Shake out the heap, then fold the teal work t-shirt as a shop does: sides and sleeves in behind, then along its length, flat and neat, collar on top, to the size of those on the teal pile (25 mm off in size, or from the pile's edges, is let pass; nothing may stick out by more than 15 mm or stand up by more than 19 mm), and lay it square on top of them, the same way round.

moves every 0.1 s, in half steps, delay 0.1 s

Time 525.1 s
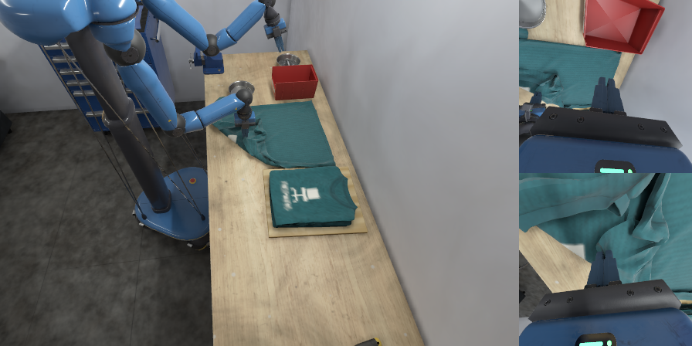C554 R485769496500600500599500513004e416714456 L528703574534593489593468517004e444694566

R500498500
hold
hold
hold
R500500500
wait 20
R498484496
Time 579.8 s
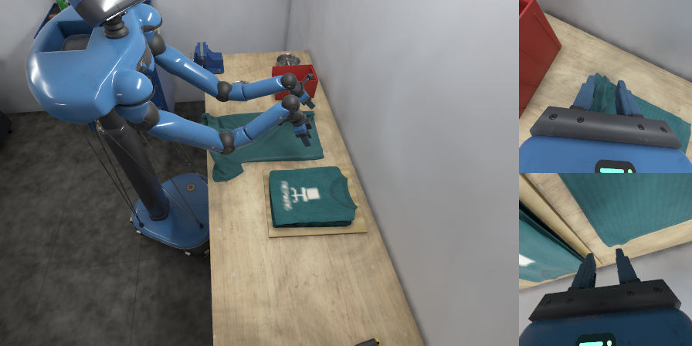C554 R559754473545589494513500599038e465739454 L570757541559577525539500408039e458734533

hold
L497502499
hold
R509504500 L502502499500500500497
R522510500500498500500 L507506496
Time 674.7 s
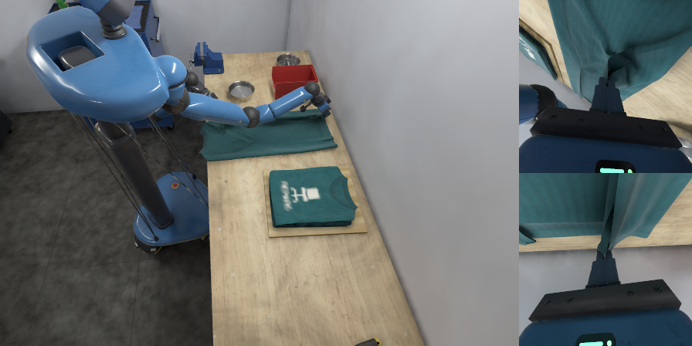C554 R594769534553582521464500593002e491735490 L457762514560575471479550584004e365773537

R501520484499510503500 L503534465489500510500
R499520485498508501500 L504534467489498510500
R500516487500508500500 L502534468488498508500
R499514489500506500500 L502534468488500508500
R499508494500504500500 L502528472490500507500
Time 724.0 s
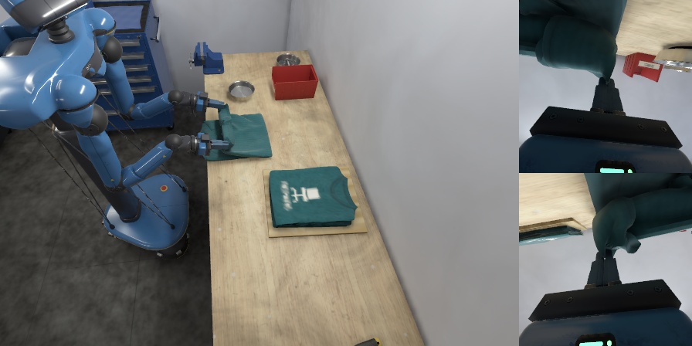C554 R466754465595525519480500598004e345774427 L457755531597525507492500600002e330775539

R478522495503502488500 L477522498503498488500
R476524496501502488500 L475524499501498488500
R474522497501500488500 L474522497501498488500
R474520497503500488500 L474520497500498487500
R475522494503502488500 L474522497500498487500
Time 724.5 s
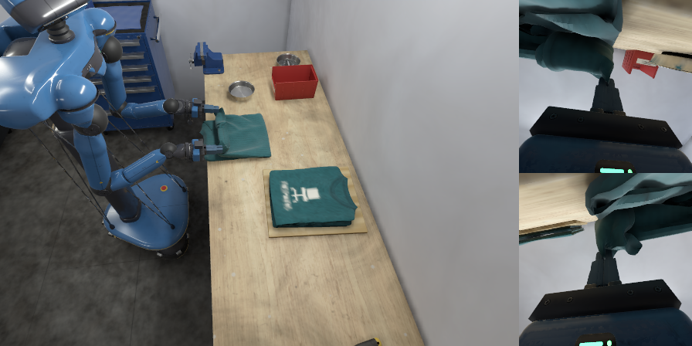C554 R459761464597513519481500598004e333772421 L450761531599513509491500600002e317772542

R475522494503502488500 L474522497501500488500
R476520496501502488500 L476522496501500488500
R479516497502502490500 L480516496502498490500
R486512498501500493500 L486510498501498493500
R493506499500500496500 L491506500
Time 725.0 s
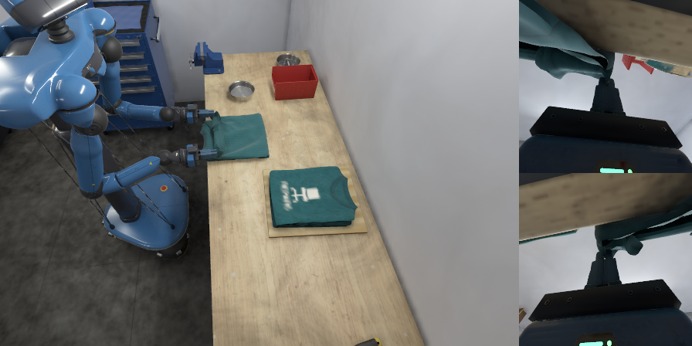C554 R453766463598502518482500598004e325769415 L444766530599503510490500599002e309770546

hold
hold
hold
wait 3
R493500499500500500510 L495498498500500500507
R488500497500500500515 L490498498500500500516
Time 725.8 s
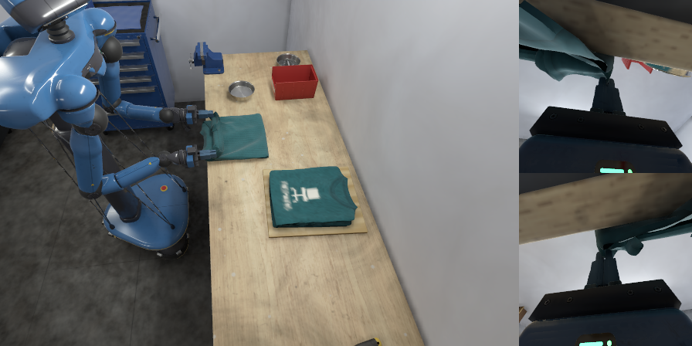C554 R452767463598501518482500598004e324768414 L443767530599502510490500599002e308769547

R486500498 L487500500
R488500497500500500514 L487500500502500499518
R490500498 L490500498
R493500499 L492500497
R491500500 L490500498
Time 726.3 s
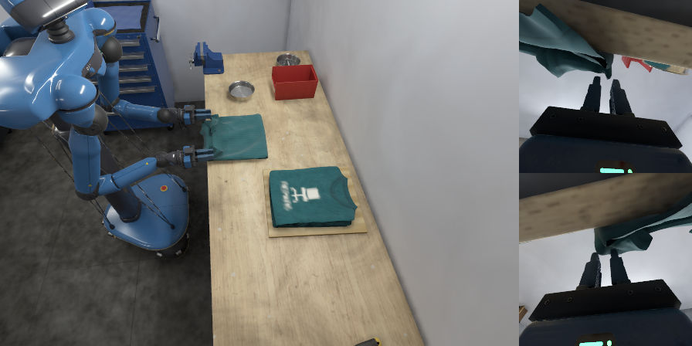C554 R449767463598501518482500598021e322767412 L440767529599501510490500599020e306768548

R486498498 L486498498
R473496495 L473496500
R460496491 L460496500
R454496489 L452496497
R454494489 L452494497
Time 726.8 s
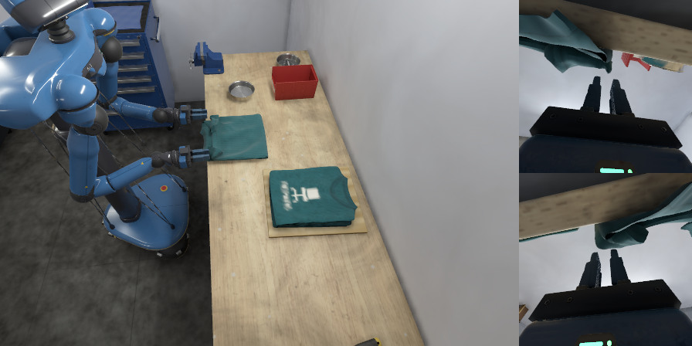C554 R443766461598501518482500598021e319764407 L434766529599502510490500599020e301766552

R462494490 L462494499
R471496492 L471496501
R485496496 L485498501
hold
hold
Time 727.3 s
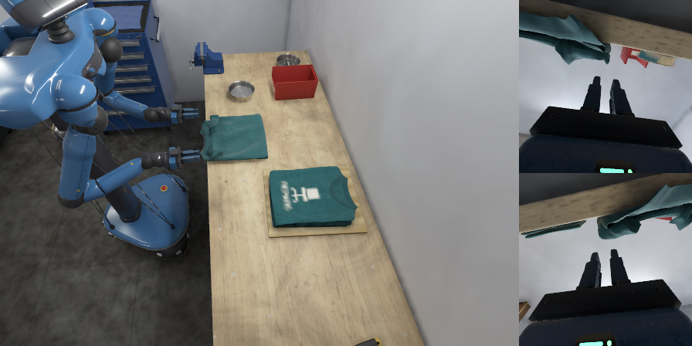C554 R434765459598501518482500598021e315759398 L424765528599501510490500599020e296761560

hold
hold
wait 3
R500494500e500494500 L500492500e497492499
R500482500e500482500 L500480500e497480499
R500468500e500468500 L498470501e497466499
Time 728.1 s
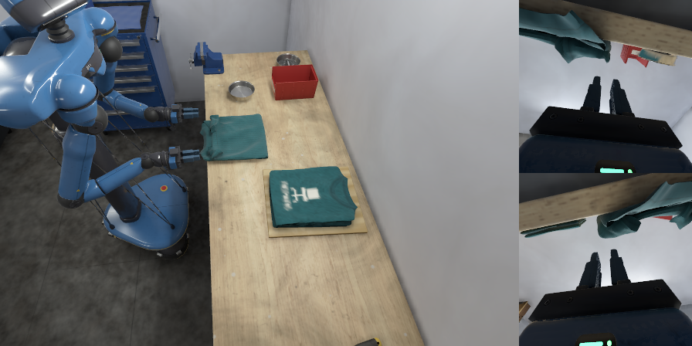C554 R434763459598501518482500598021e315757398 L424763529599501510490500599020e296759560

R500458500e500460500 L500460500e498460501
R500448500e500458500 L500448500e500458500
R500448500e500458500 L500448500e500458500
R500454500e500458500 L500454500e500458500
R500458500e500458500 L500458500e499458498
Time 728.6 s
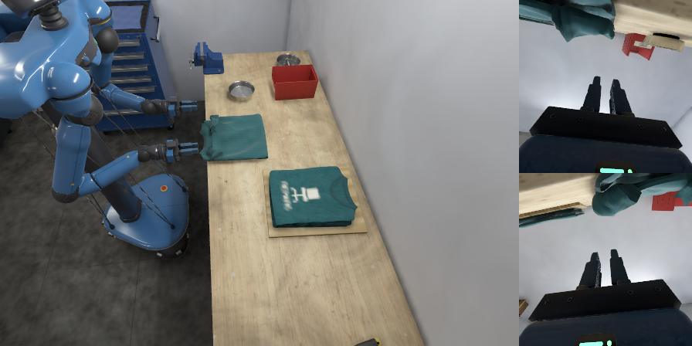C554 R434751459598501518482500598021e315748398 L424751529599501510490500599020e295750560

R500460500e500458500 L500458500e499458498
R500460500e500458500 L500460500e500458500
R500460500e500458500 L500460500e500458500
R500458500e500458500 L500458500e500458500
R500458500e500458500 L500458500e500458500
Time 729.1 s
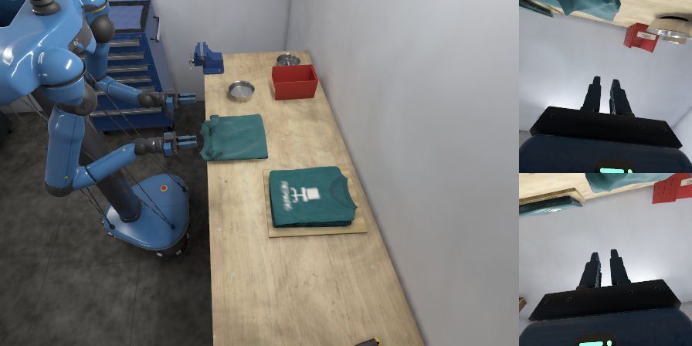C554 R434740459598501518482500598021e315736398 L424740529599501510490500599020e295738560

R500458500e500458500 L500458500e500458500
R500458500e500458500 L500458500e500458500
R500462500e500458500 L500462500e499458498
R500470500e500460500 L500472500e499458498
R500482500e500474500 L500484500e500474500
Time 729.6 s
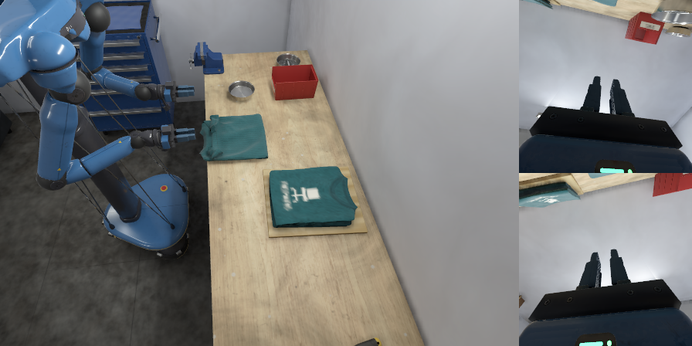C554 R434729459598501518482500598021e315725398 L424729529599501510490500599020e295727560

hold
hold
hold
hold
hold
B505500500
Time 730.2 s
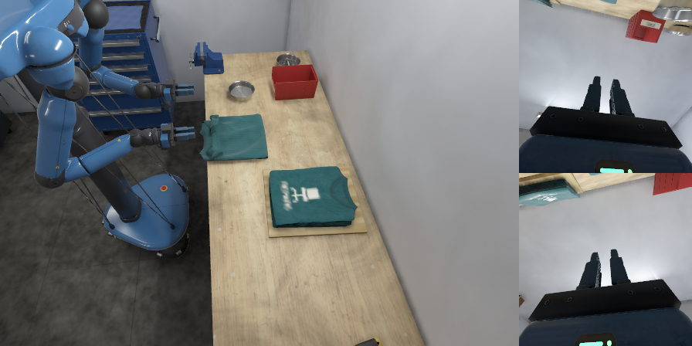C554 R434728459598501518482500598021e315721398 L424728529599501510490500599020e295723560

B514500500
B524500500
B531500500
B535500500
B534500500
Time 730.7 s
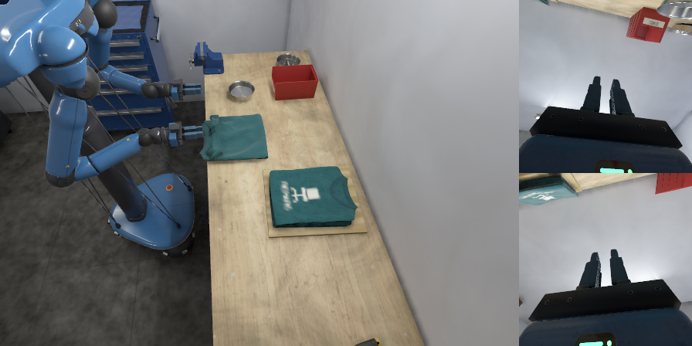C554 R445727461598501518482500598021e324721399 L435728530599501510490500599020e305723562

B528500500
B519500500
B509500500
hold
hold
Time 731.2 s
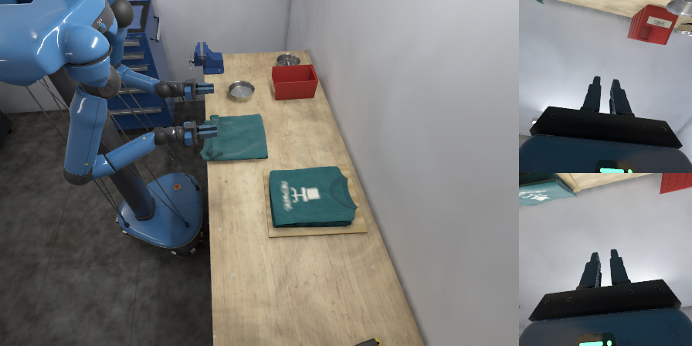C554 R457728463598501518482500598021e337721401 L447728532599502510490500599020e318723563

L497498499
hold
hold
R512504501497500508500 L512504501502500508500
R519506502494500514503 L517506503503500516503
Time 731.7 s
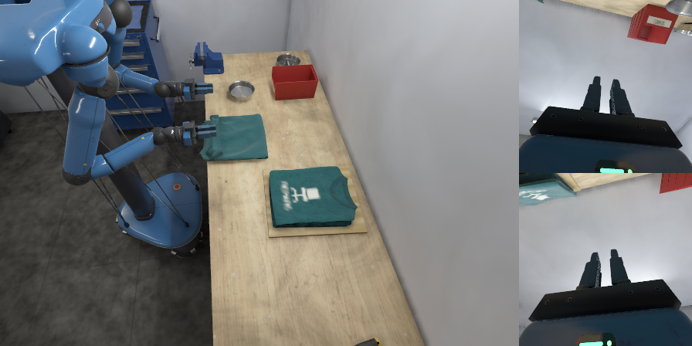C554 R457728462598504518482501598021e337722402 L447728532599504511490499599020e318724563

R524506504490502520500 L524506504503500521500
R529508504488502526505 L532508502504500527505
R534512506487500528500 L537512502504500531500
R539516508486498531500 L538514501505500533500
R539514508484498532500 L538514501506500535500
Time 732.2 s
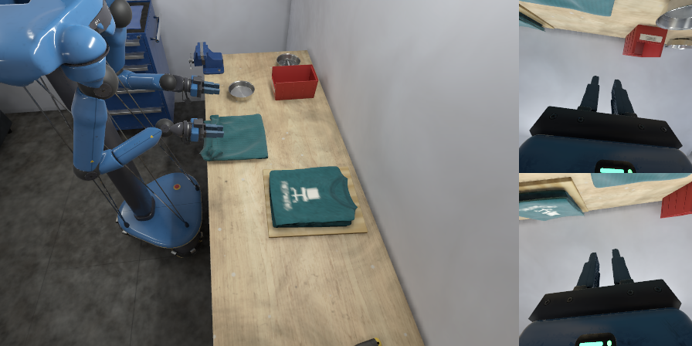C554 R464730463596525515483507598026e341727411 L455730533596525511490493599025e323728555

R535514508484500532504 L537514502504502536504
R533512508484496530500 L537512502508504534500
R536512509482490527500 L537510502510510531500
R537512508481486525500 L537512502512514530500
R537512508478486524504 L537512502516516528504
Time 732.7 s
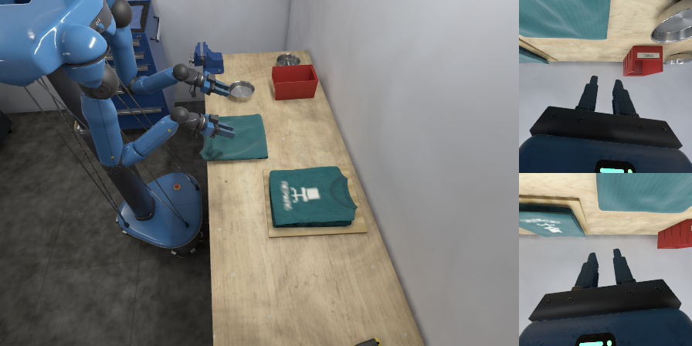C554 R475734466584553513474517595030e358735425 L465734534584553510499484599029e343736545

R537512507477484522500 L537512502516516528500
R537512507479484521500 L538512504515516526500
R537510507480484523500 L538510504515516526500
R535510508478484524503 L536510505514516529504
R532510507477484522500 L531510505514516529500
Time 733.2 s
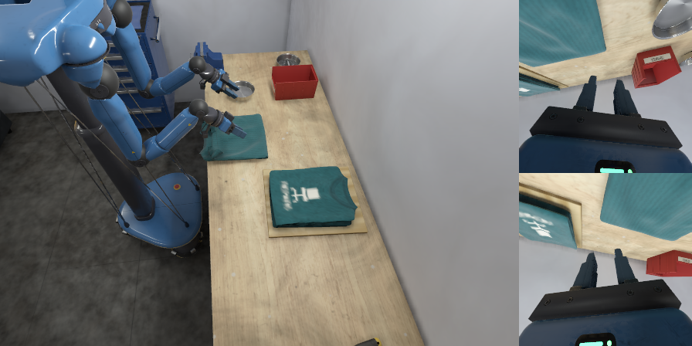C554 R485737468568572513455528585037e379737435 L476737534569572507520472594038e365737540

R531510505479484521500 L529510506515516526500
R529510504481482520500 L527510505514518524500
R524508504482478518500 L526508503511522523500
R523508502484474517500 L524508504510524520500
R523508502486474516503 L523508502511526517503
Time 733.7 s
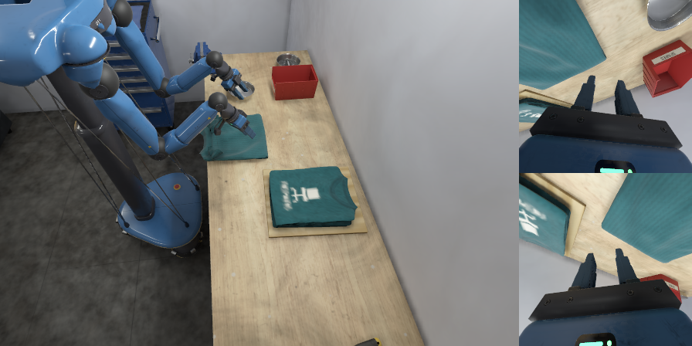C554 R493740469552585509435532569037e398734442 L484740536552585505544468584037e385734538

R521506503485474514500 L521508503511528517500
R520506504485472514504 L520506504510528520500
R520508504487472515500 L519506502510528520500
R519508502487472515505 L519508502511528517504
R519508502485472514500 L519508502511526517500
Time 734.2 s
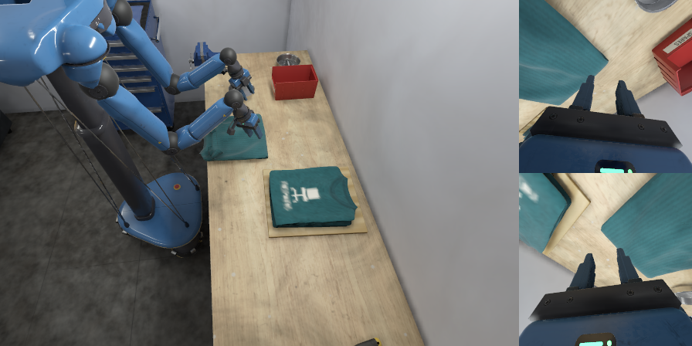C554 R499743470535594508414528542042e413729445 L490743536535593502572471563042e400728539

R519506502485472514500 L517508503509526518500
R517508503487472515500 L518508505509528518500
R517508503489472514503 L520508504508528516500
R519508502492472515500 L519508502506528517500
R519510502492472515500 L518510500503530516504
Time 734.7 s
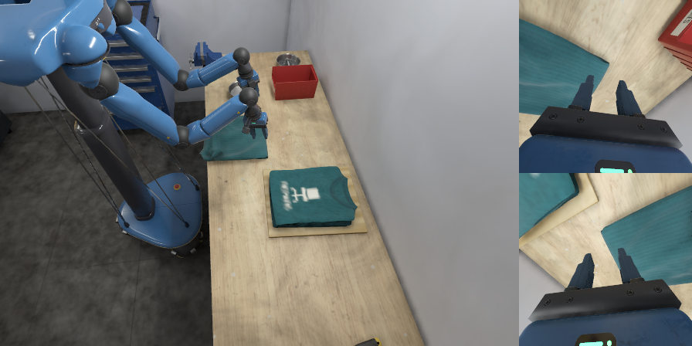C554 R504745471521598504403520516045e422724448 L495745537521598502588480542042e409723539

R517510503492470515500 L518510500502530517500
R516510506494470514500 L516510501502530517505
R515508504495476513500 L514508502502526513500
R510506502496482511503 L512506501501518511500
R505502502498488505500 L506502499501510506500
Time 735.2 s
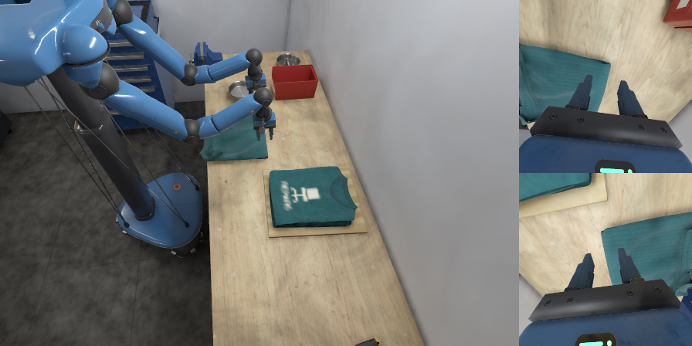C554 R509748472505600501401505488045e433716450 L500749538505600501599495516047e421714539

hold
L497500499
hold
hold
R500500500
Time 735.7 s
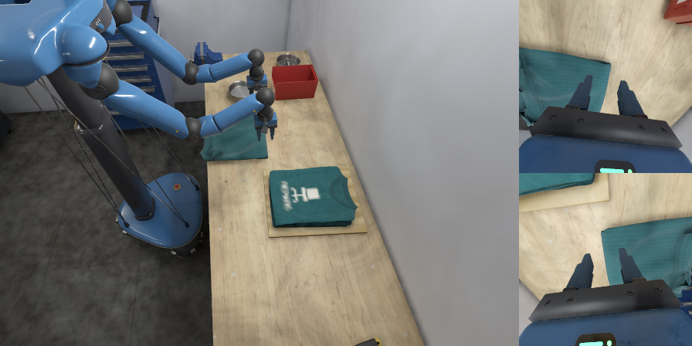C554 R509748472505600501401505486048e434715450 L500749537505600501599495514047e421714539

hold
hold
hold
R496508497500500496497 L499508498500502496500
R494520496501500488500 L497518495502502490495
R488530495503500483500 L495530494503500483500
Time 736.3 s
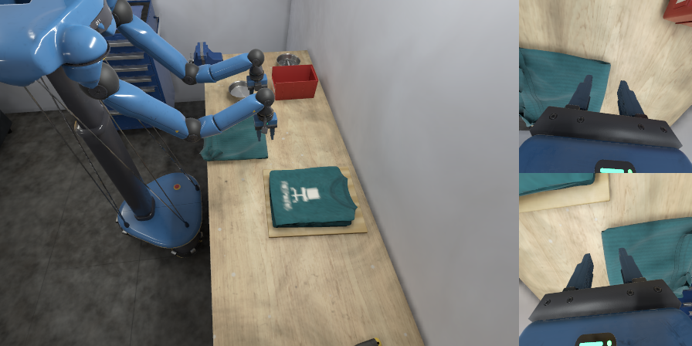C554 R509749471506600501401506486048e433716450 L500749537506600501599494514047e420715539

R486536494503500479500 L494536492503500479492
R488542493502500477495 L494540492502500477500
R489542496502500477500 L494542492502500477500
R490542498503500479500 L493542495503500479500
R491542500502500481500 L496540495504500480500
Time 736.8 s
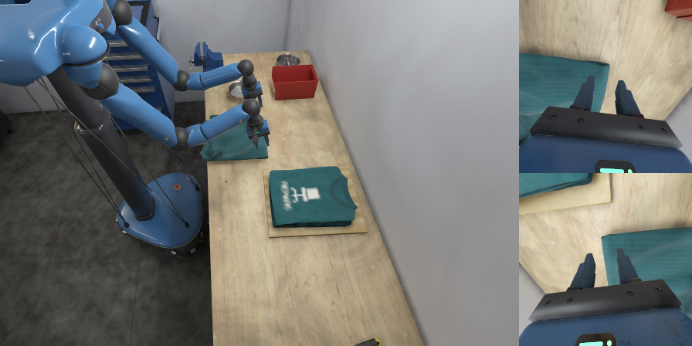C554 R506760470525597503404525486040e418726447 L499760535525597503596475513039e407724538

R494534501501500484500 L496534495501500484500
R496524502501500488500 L496524497501500488500
R498512501502500495500 L497512499
L500504500
hold
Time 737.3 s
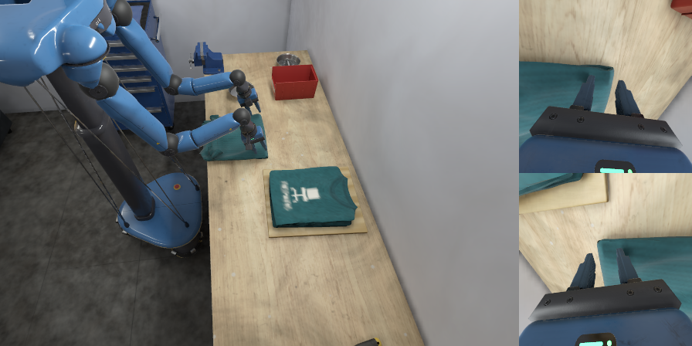C554 R505768470537593505408537487040e409731444 L498767534537593505592463512039e398729538

hold
R493486499 L491486500
R484472499499500503497 L479470497499500503500
R471460501500500504500 L462460496500500504500
R462456499500502504500 L451456495500498504497
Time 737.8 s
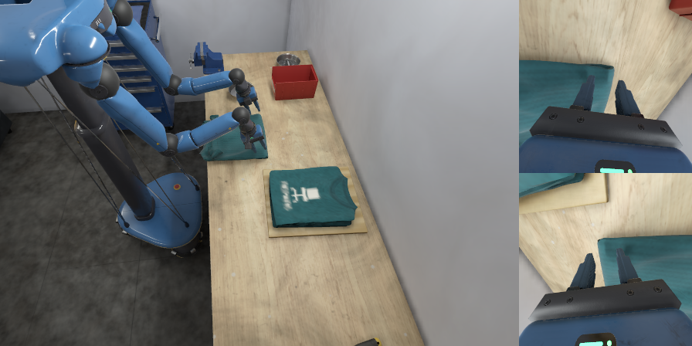C554 R503765470536593505408536487040e408731444 L496764534536593505592464513039e397729538

R449462496501504506500 L442462495498496505500
R438472497501508506497 L435472494496492506495
R429480497501508506500 L429480492496492506500
R425484497502508508500 L427484491496492506500
R423490497504512507500 L424490490495488504500
